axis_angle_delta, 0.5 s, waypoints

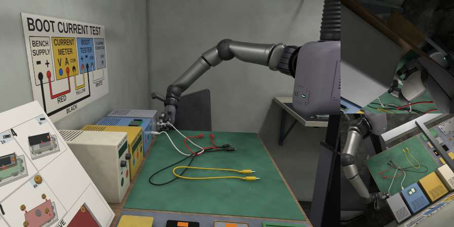R 554 -269 863, 42 90 -10, -13 -5 -99, 0, tips 13 30 90, 16 44 92, 6 38 53, -8 37 47. Base. Camera 585 780 1200, -7 -96 -26, -100 7 -1

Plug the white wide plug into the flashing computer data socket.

position: 1.4 -0.7 0.3; rotation: -0.13 -0.61 -0.78 0.3; gripper: 0.1; thumb: 0.5 2.1 -1.4; index: 0.5 -1.9 -1.6; ring: 0.0 0.0 0.0
base: 0.0 0.0 0.0
